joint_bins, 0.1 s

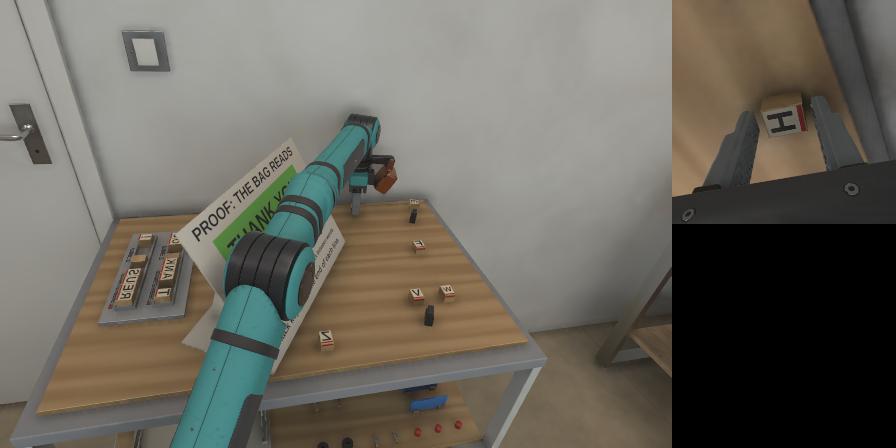R joints 23 50 41 0 89 74, 1017 -402 37, 0 0 -100, 99 -11 0, 43. Camera 47 -225 631, 82 -11 -56, -9 -99 5

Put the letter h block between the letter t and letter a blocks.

128 128 128 128 128 128 46
